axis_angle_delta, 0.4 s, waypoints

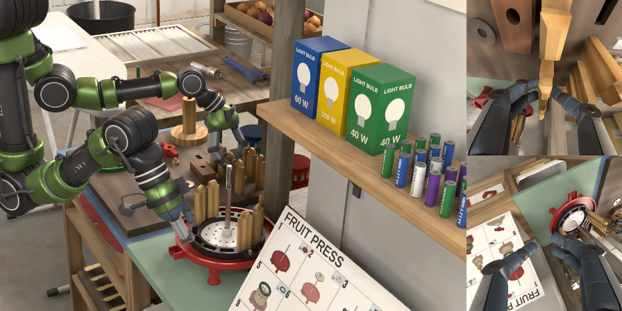R 329 -479 1032, 48 22 -85, 13 94 31, 22, tips 0 -20 145, 12 19 147, -12 19 146. L 645 -34 894, 0 -50 -87, 100 5 -3, 12, tips 0 15 146, 12 -14 147, -12 -14 147. Base. Camera -115 -1528 1773, 41 79 -46, 90 -44 3

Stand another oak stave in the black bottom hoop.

right gripper: 2.2; thumb: 0.0 0.0 0.0; index: 0.0 0.0 0.0; middle: 0.0 0.0 0.0
left position: 0.0 0.0 2.0; gripper: 0.0; thumb: 0.0 -1.1 -0.4; index: 0.0 0.9 -0.3; middle: 0.0 0.9 -0.3
base: 0.0 0.0 0.0
